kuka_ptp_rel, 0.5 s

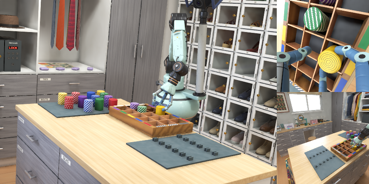R joints -54 26 117 -57 36 -64, 352 327 100, 44 -10 -89, -86 23 -45, 59, tips 0 -37 146, 33 19 147, -33 19 147. Torso joints 299. Base. Camera 1680 1922 601, -58 -79 -20, -81 57 10

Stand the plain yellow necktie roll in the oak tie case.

PTP_REL {A1 0.12, A2 1.66, A3 0.27, A4 -2.41, A5 -1.06, A6 2.81}
GRIP(69.2)
SET_thumb({thumb_x 0.0, thumb_y -9.6, thumb_z -0.3})
SET_index({index_x 10.1, index_y 5.7, index_z 1.3})
SET_middle({middle_x -10.2, middle_y 6.5, middle_z 0.4})
